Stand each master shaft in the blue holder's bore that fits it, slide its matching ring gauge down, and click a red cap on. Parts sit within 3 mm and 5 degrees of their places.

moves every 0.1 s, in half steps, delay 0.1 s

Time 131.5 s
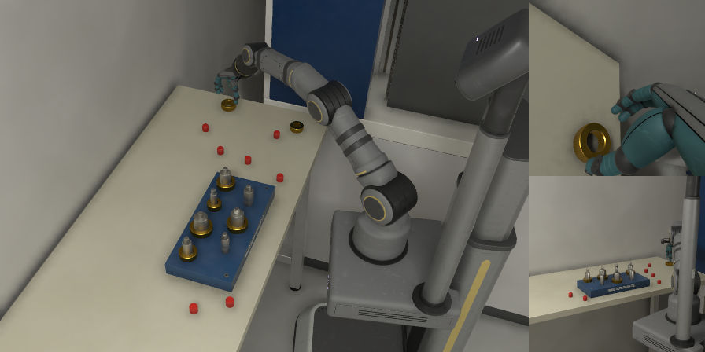C544 R476772616500600500430500571058t513504605i520574605m506574605e541716535

R501530497
hold
hold
hold
hold
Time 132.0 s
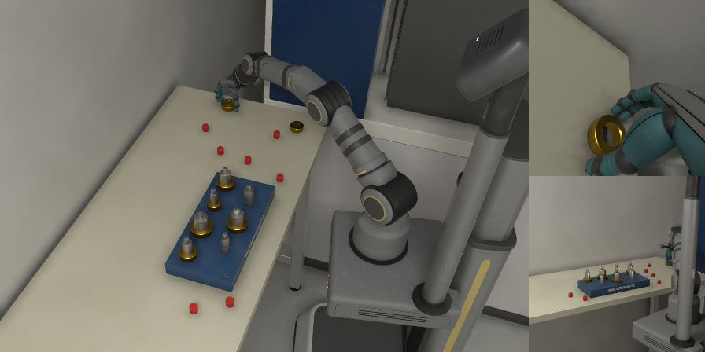C544 R476778615500600500430500571058t513504605i520574605m506574605e540717535

Rt500505500i500495500m500495500
hold
Ri500495500m500495500
Rt500504500i500495500m500495500
Rt500504500i500495500m500495500
Rt500504500i500495500m500495500
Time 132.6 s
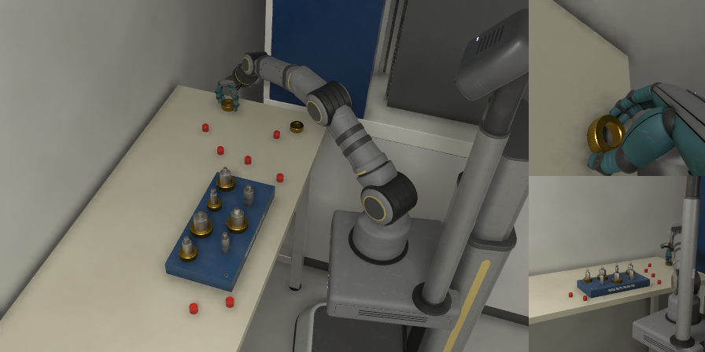C544 R476778615500600500430500571046t513509605i520568605m506568605e540717535

Rt500504500i500495500m500495500
Rt500504500i500495500m500499500
Rt499500500i500499500m500499500
Rt500506499i500498500m500497499
Rt500512498i499496499m500494498
Rt501516498i499493499m500492498
hold
Rt501516498i499492499m499491498
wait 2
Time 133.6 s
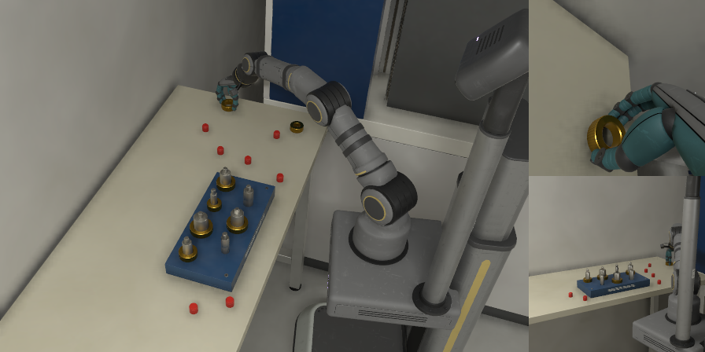C544 R476778615500600500430500571038t513513605i520563605m505564605e540717535

R504492479
R506484454499498503500
R511470421499490503500
R516462397500480500500
R519456383499472498500
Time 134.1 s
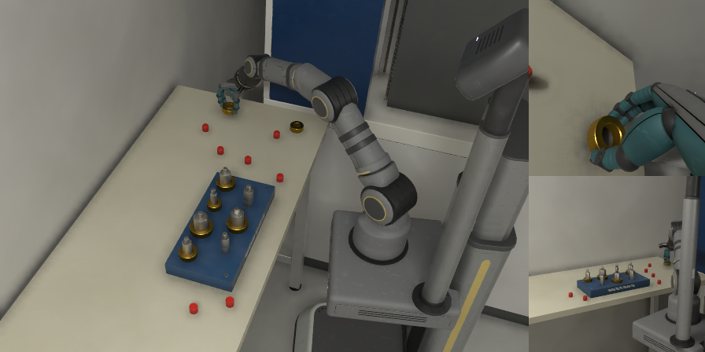C544 R478776606499600500428499569038t513513605i520563605m505564605e543710530

R520456376499470498500
R519456374499468498500
R519456374500468500500
R519456374498468501500
R520456376497468499500
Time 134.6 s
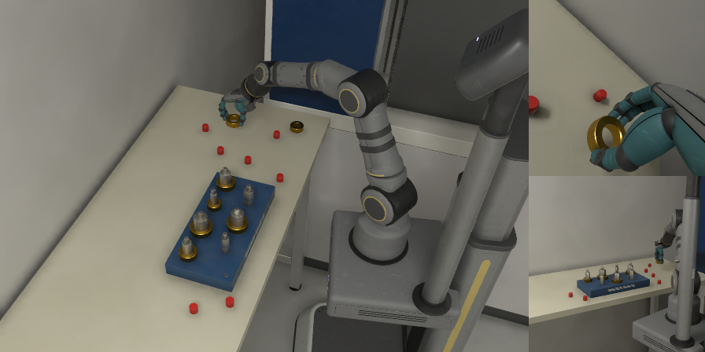C544 R482766579499600501414499551037t513513605i520563605m505564605e555695515

R518456376497468499500
R518456376499466498500
R517458375499468498500
R519458374499468498500
R519460374497468499500
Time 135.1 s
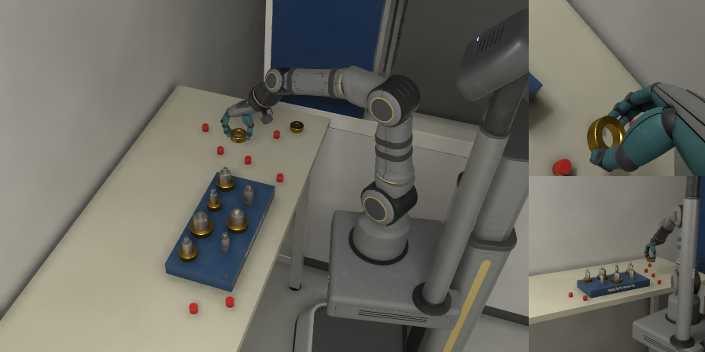C544 R486757552499600501404499529037t513513605i520563605m505564605e568688500

R519460374497466499500
R517464375497468499500t500516497m501492498
R517468375497468499500
R517476379497470499500
R518484385499470498500
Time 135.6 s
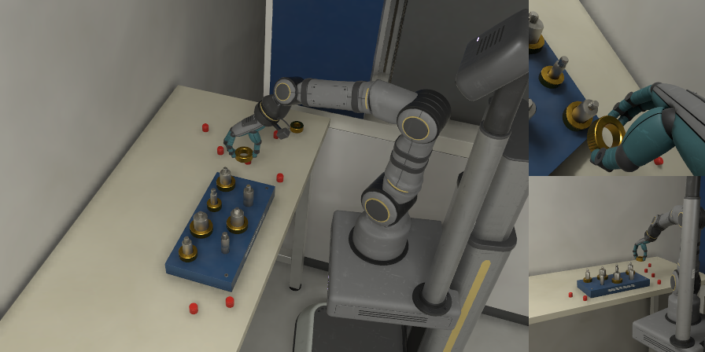C544 R491750525499600501400499505037t513513605i520563605m506564605e582688487

R514498402500474500500
R511510421500480500500
R506520449497488499500
R503524472497494499500
hold
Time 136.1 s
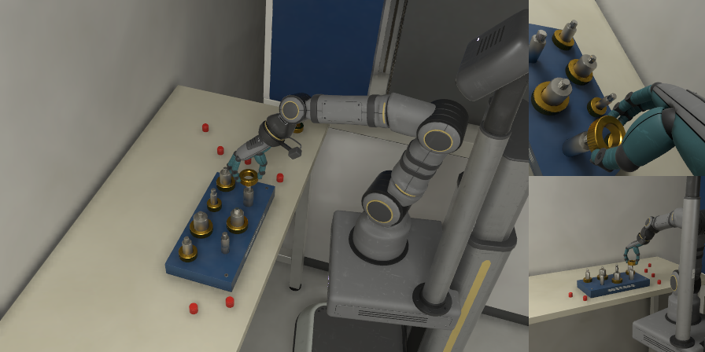C544 R494751506499600501401499490037t513513605i520563605m506564605e590690482

R499508498
hold
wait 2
R498502501
R496504502
R496508502
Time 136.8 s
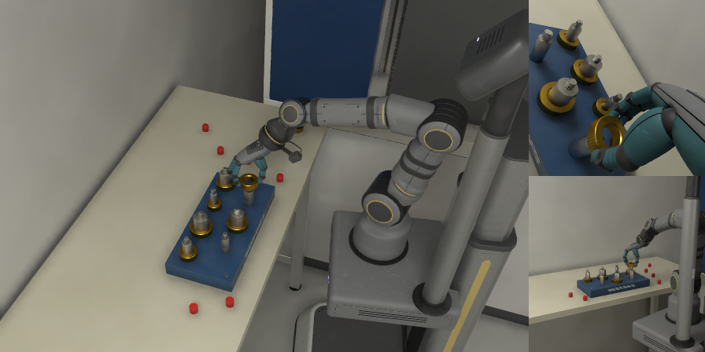C544 R494753506499600500401499489037t513513605i520563605m506564605e590690482

R498510501
R498512501
R498512501
R499512503
R499510503
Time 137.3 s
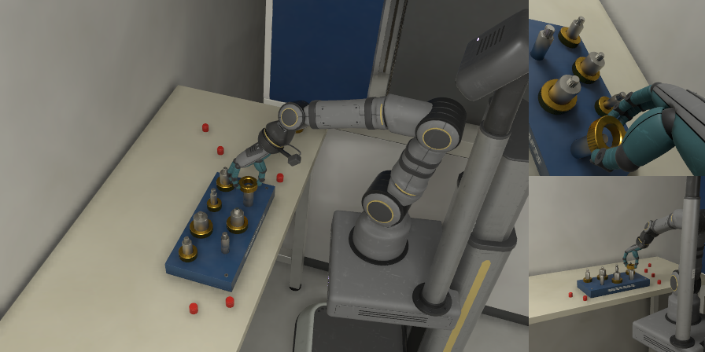C544 R494755506499600500401499489037t513513605i520563605m506564605e590690483

R499510503
R498510501
R500512500
R500512500
hold
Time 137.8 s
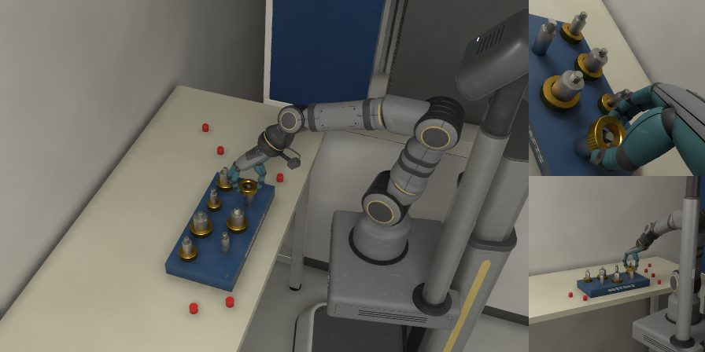C544 R493758506499600500401499489037t513513605i520563605m506564605e589689484

R498504501
hold
hold
hold
R499516503
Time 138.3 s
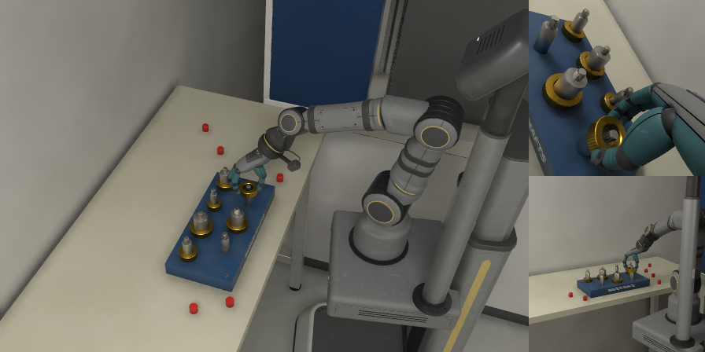C544 R494759506499600500401499489037t513513605i520563605m506564605e589689484

R499532503
R498546501
R498546501
R498538501
R501528502
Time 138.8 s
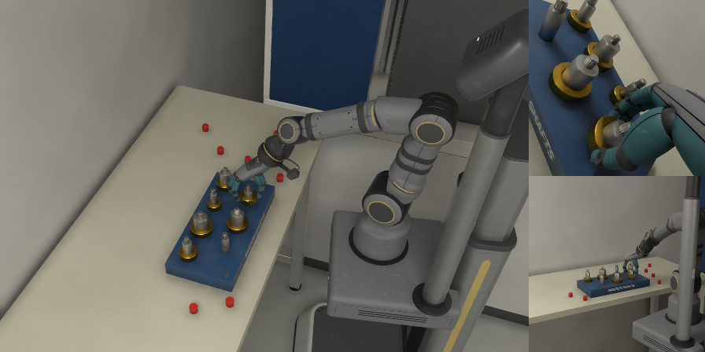C544 R493767506500600500401500489037t513513605i520563605m506564605e587689486

R501516502
hold
R498502501
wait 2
R498500501t501512498i500495499m499494499
R498498501t500504500i500498500m500498500
R498492501t500499500i500501500m500501500
R498484501t500499500i500502500
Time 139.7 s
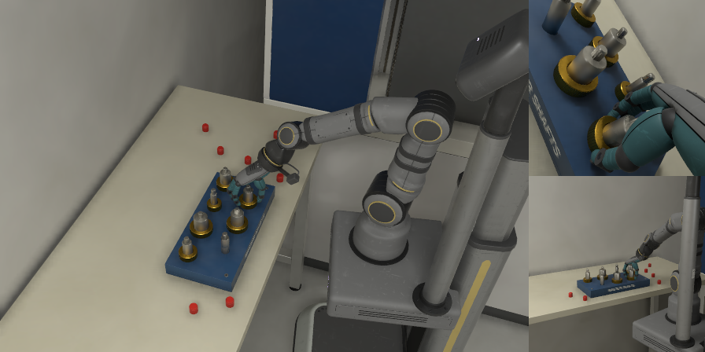C544 R494769506499600500401499489038t513512605i520563605m505564606e585688487

R499466503t500499500i500502500m500502500
R500446504t500498500i500503500m500502500
R504420514500510500500t500495500i500507500m500506500e526510465
R508402523500522500500t500494500i500508500m500507500
R518398547500532500500t500496500
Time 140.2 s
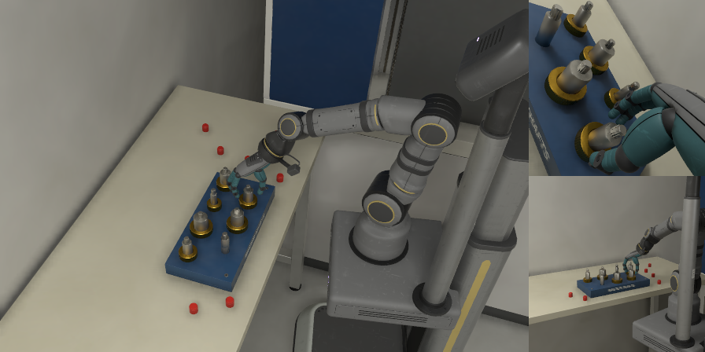C544 R494761506499600500400499490045t513509605i520567606m506567606e588689484

R526412569499536498500
R536444593499536498500
R540478607499536498500
R543508614502536499500
R544526616502536499500
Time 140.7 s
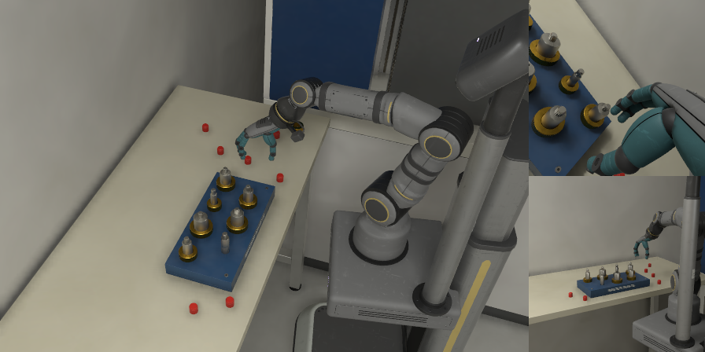C544 R500745522499600500401500516055t513505605i520573606m506573606e591691478

R544536616502538499500
R544540616500538500500
R543540614500538500500
R543540614502536499500
R543538614502536499500
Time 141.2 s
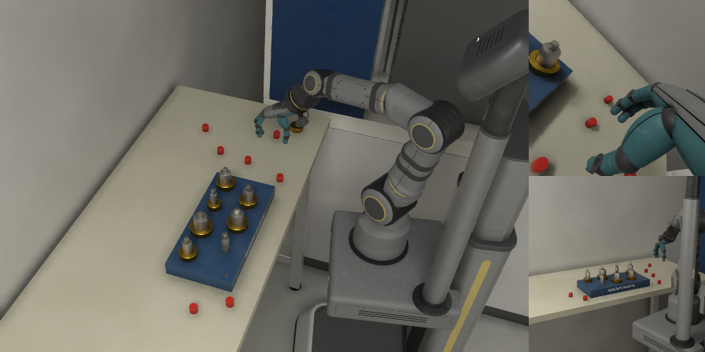C544 R510751547499600499410500543055t513505605i520573606m506573606e586689482

R544540616502536499500
R544540616502536499500
R543540614502536499500
R540540607502536499500
R536540598502532499500
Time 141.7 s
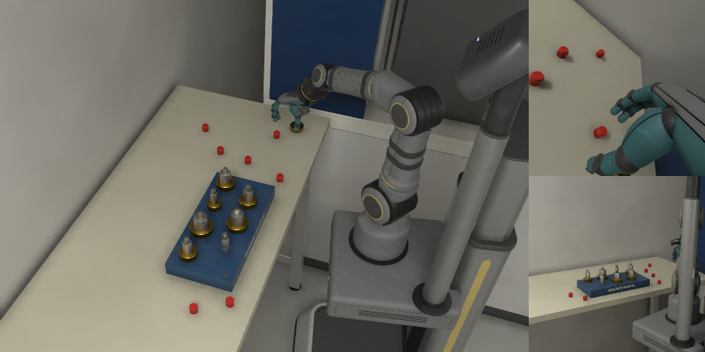C544 R520760572500600500425500566055t513505605i520573606m506573606e578687493

R532538582502528499500
R524536566502522499500
R516532547502514499500
R510526528500508500500
R504516514
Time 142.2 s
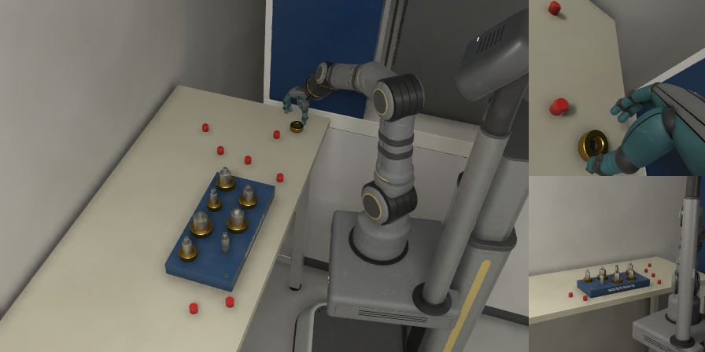C544 R526768589500600500439500579055t513505605i520573606m506573606e571688504

hold
hold
hold
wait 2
R500518500m500499500
R500534500502500499500t500505500i500498500m500497500
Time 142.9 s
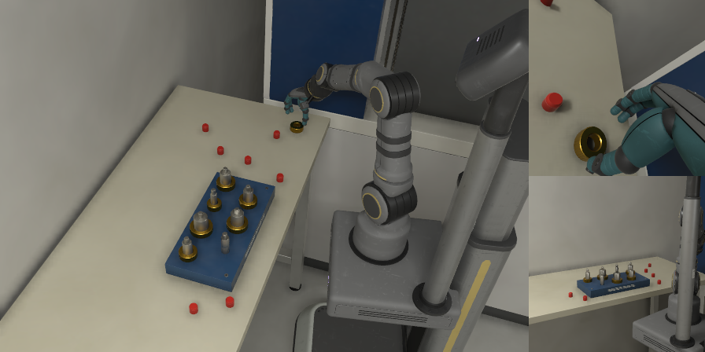C544 R527770591500600500440500580055t513505605i520573606m506573606e570689506

R499546498t500501500m500499500
R499542498t500503500m500498500
R499530498t500500499m500500499
hold
Rt500499500m500501500
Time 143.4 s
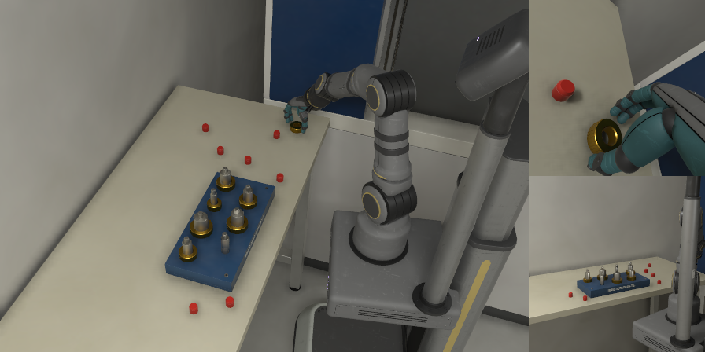C544 R527778591500600500440500580050t513508605i520571606m506570605e568690509

hold
hold
Rt500505500i500495500m500495500
hold
Rm500495500
Rt500504500i500495500m500495500
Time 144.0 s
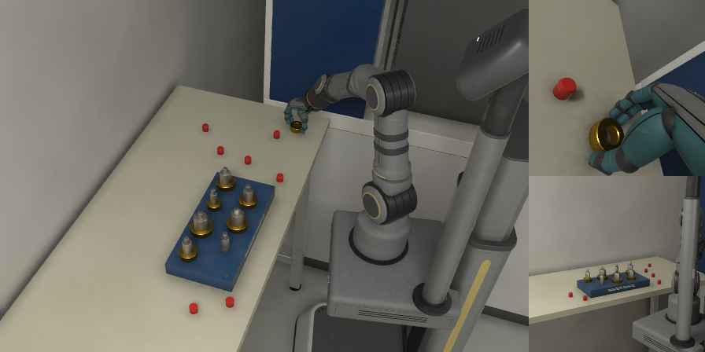C544 R527778591500600501440500580044t513511604i520567606m505567605e568690509

Rt500504500i500495500m500495500
Rt500504500i500494500m500495500
Rt500504500i500494500m500495500
Rt500499500i500494500m500495500
Rt500502500i500498500m500499500
Rt500509499i499497499m500497499
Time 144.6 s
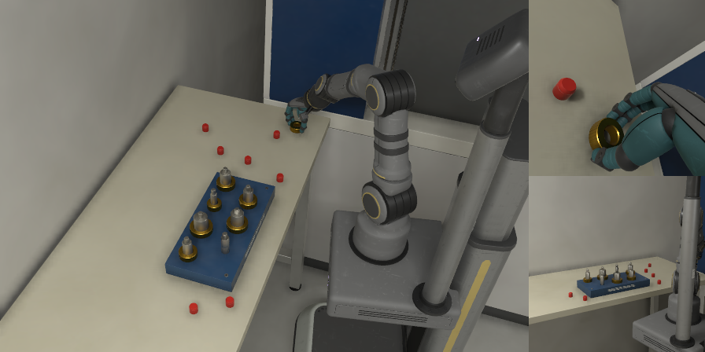C544 R527778591500600501440500580034t513514605i520560606m505561606e568690509

Rt501516497i499495498m500496498
Rt501517497i499494498m500494498
Rt501517496i499492498m500492497
Rt501516497
R496492491
R490478476m499492498
R480464450498492501500
R468454422498478501500
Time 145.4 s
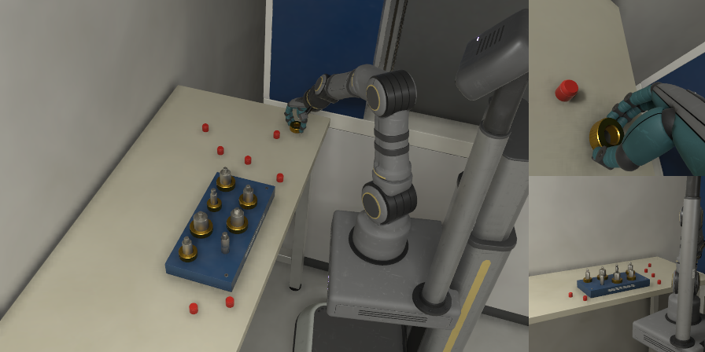C544 R527777589500600500440500580032t513516604i520559605m506561605e569689508

R461452401500466500500
R458454389500458500500
R456456384500456500500
R455458382500454500500e538502433
R454460380499454498500
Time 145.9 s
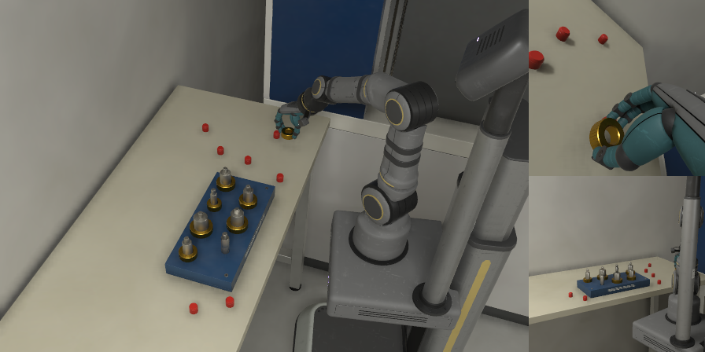C544 R519768569500600501423499564032t513516604i520560605m505561605e577687493

R454462380497454499500
R454464380497454499500
R454464380498454501500
R454464380498454501500
R454464380498454501500
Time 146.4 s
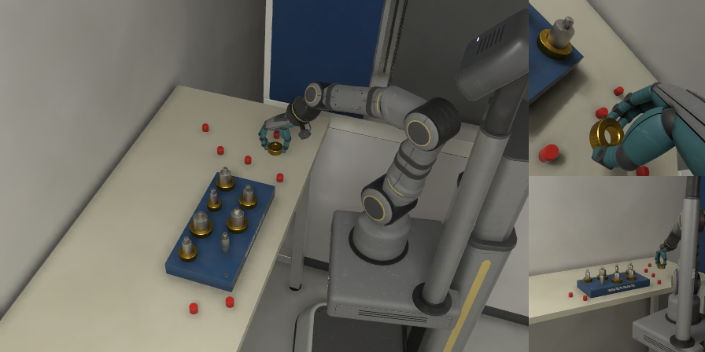C544 R509759542500600501406500535032t513516604i520560605m505561605e586689481

R454466380498454501500
R453464378500454500500
R453464378500454500500
R453464378498456501500e503500503
R453468378497456499500e495498509
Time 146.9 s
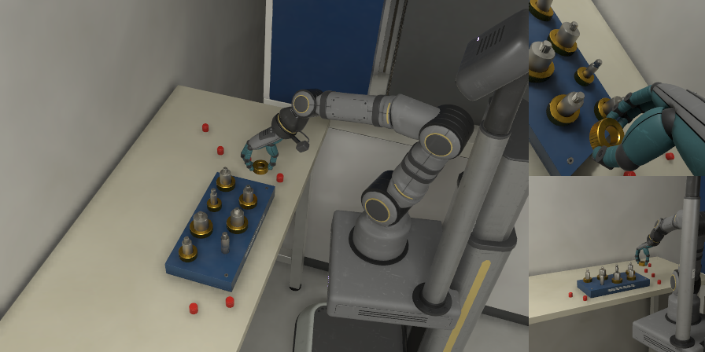C544 R500752516500600501400500501031t513516604i520560605m505561605e592691479

R452470379497454499500e487494515
R451474377498454501500
R451478377498454501500
R454488380498456501500
R457500386498458501500
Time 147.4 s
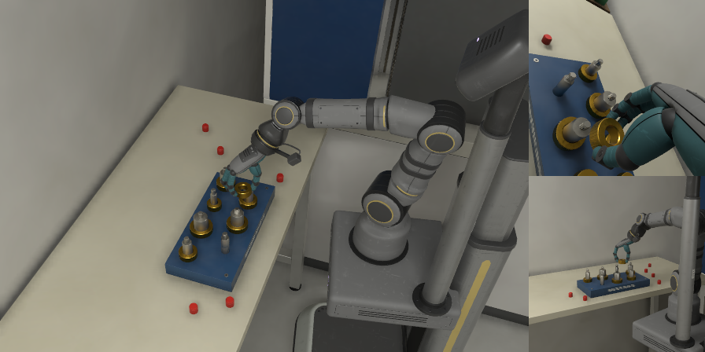C544 R490746489500600501405500468031t513516604i520559605m505561605e589690482

R461514401498462501500
R468528422498468501500
R479536446498476501500
R487536471
R494526487
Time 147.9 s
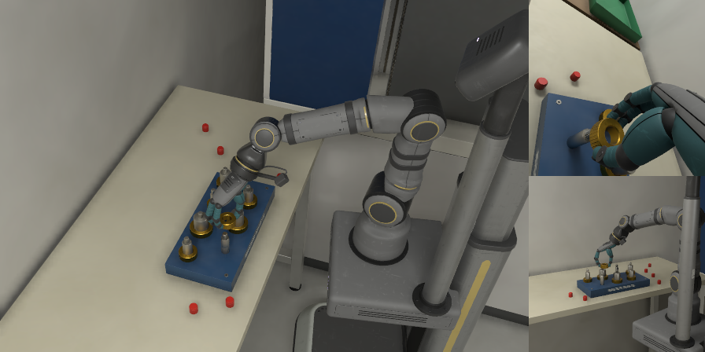C544 R483749469500600501417500444031t513516604i520559605m505561605e579688488

R497514497
hold
hold
hold
hold
R499502503t500516497
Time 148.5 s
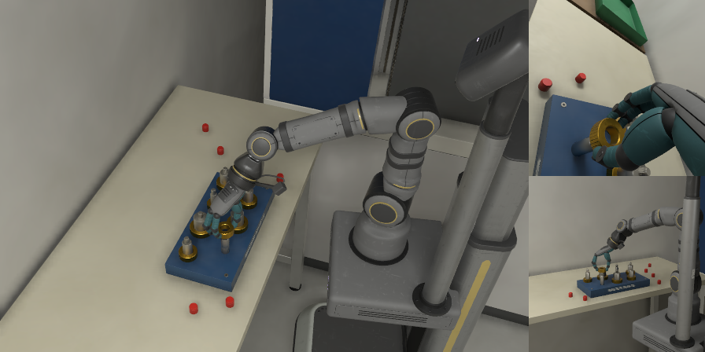C544 R482753467500600500418500442031t513516604i520559605m505561605e577688488

R497506503
R497510503
R498510501
R498510501
R498510501
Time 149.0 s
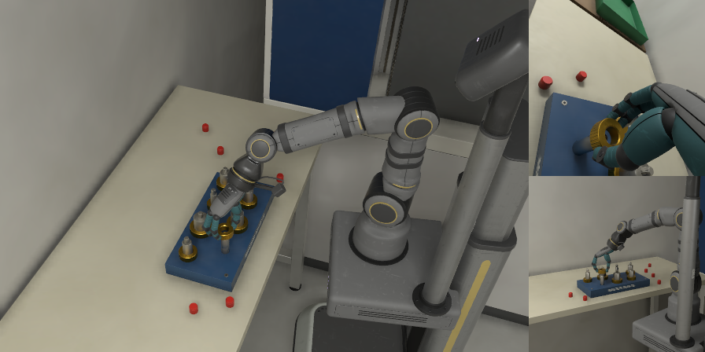C544 R482755468500600500418500442031t512516605i520559605m505561605e577688489

R499510503
R501510502
R501510502
R498512501
R498512501
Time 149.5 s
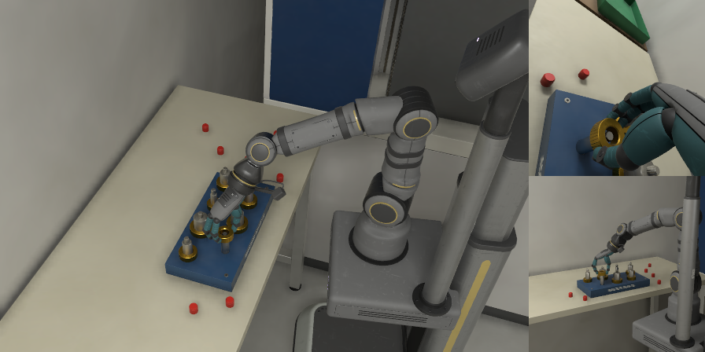C544 R482757468500600500418500442031t512516605i520559605m505561605e576688489

R498510501
R501506502
hold
hold
hold
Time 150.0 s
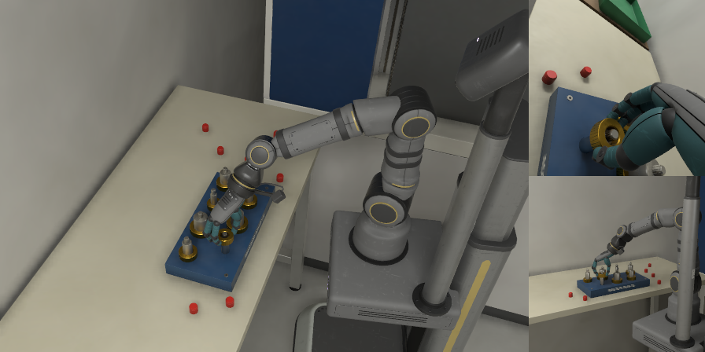C544 R482759468500600500418500442031t512516605i520559605m505561605e575688489

R498514501
R498532501
R498544501
R501546502
R501538502
R501528502
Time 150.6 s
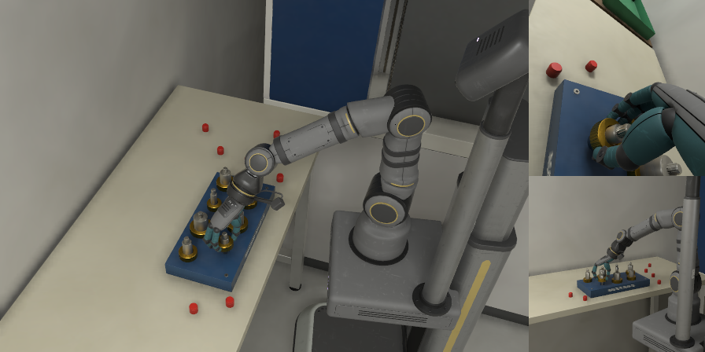C544 R481766468500600500418500442031t512516605i520559605m505561605e573688490

R499516503
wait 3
Rt500508499i499496500m500496499
R498498501t499500500i500499500m500499500
R498492501t500499500i500501500m500501500
R498484501t500499500i500502500m500502500
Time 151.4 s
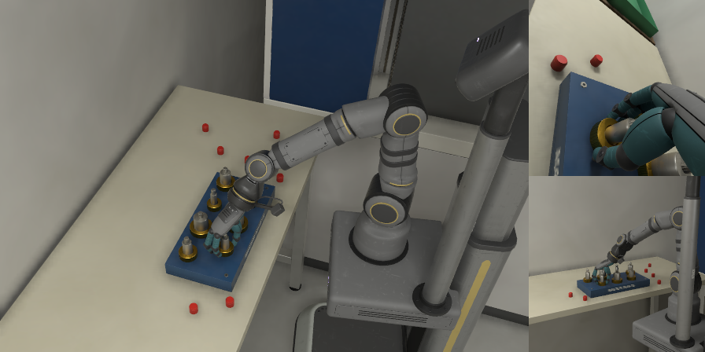C544 R482769468500600500418500442033t512515605i520560606m505561605e571688491

R501466502t500499500i500503500m500503500
R500446500t500498500i500503500m500503500
R499420498500502500500t500493500i500508500m500507500
R494402492500506500500t500495500
R484402468499510498500i500506500
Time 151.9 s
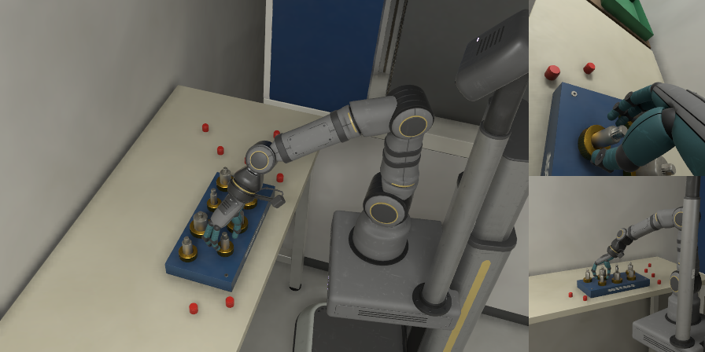C544 R481761467499600500418500443040t512512605i520564606m505565606e575688490

R473422442499512498500
R460468419500512500500
R455512406500512500500
R454546400498512501500
R455562402498512501500
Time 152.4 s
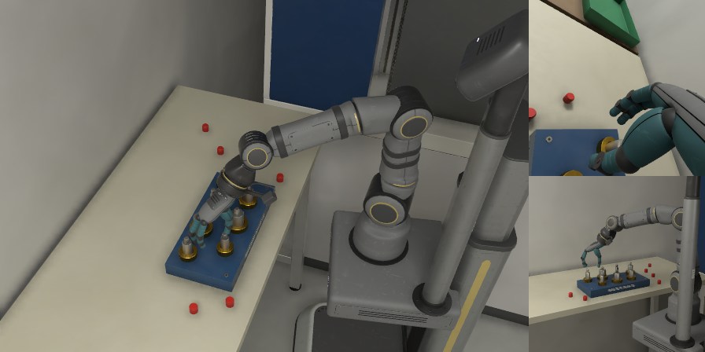C544 R476748455500600501414501450049t512508605i520570606m505570606e571688490

R461568410498512501500
R466568421499510503500
R474566440499508503500
R481560456499506503500
R490550476498506501500
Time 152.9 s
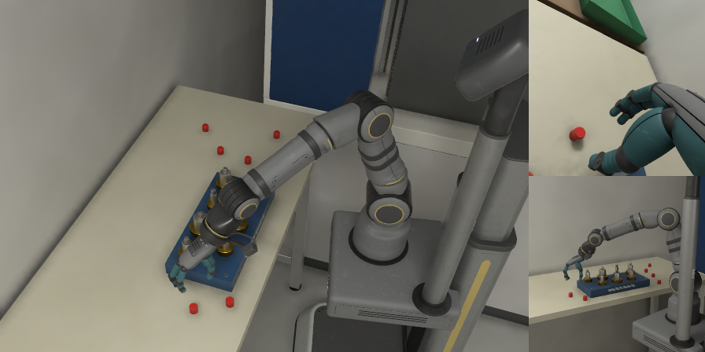C544 R467762436500600500410500457049t512508605i520570606m505570606e553692491

R496538491
R500522500
hold
hold
hold
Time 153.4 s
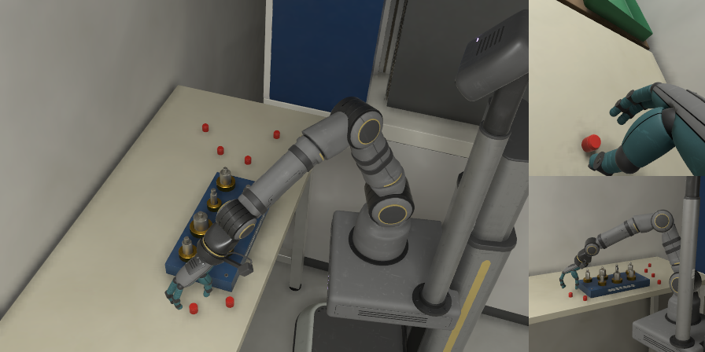C544 R466769433500600500408500460049t512508605i520570606m505570606e548694488

R499518503t501503500i500498500m500497500
R499536503t501505500i500495500m500495500
R499548503t500506500m500495500
R501544502t500505500i500495500m500494500
R501528502t500504500i500495500
